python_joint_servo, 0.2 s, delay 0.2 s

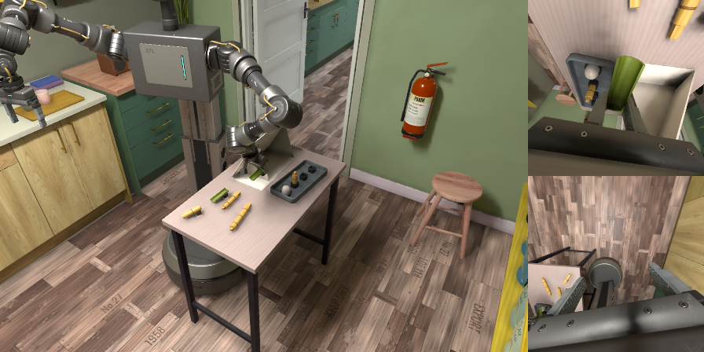R joints 129 27 -129 84 -75 35 140, 578 -307 516, 0 0 -100, 0 -100 0, 110. L joints 75 51 -134 130 -71 -18 144, 157 408 155, -46 22 -86, -42 -91 -1, 29. Torso joints 911. Base. Camera 1464 804 1134, -77 -23 -60, -28 96 -1
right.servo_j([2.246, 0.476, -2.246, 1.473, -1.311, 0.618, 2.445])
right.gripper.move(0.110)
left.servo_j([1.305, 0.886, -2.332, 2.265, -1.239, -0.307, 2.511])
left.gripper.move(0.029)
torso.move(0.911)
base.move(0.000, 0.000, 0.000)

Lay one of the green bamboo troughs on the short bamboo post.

right.servo_j([2.245, 0.477, -2.246, 1.476, -1.310, 0.615, 2.447])
left.servo_j([1.180, 1.255, -2.264, 2.235, -1.219, -0.474, 2.171])
left.gripper.move(0.000)
torso.move(0.912)
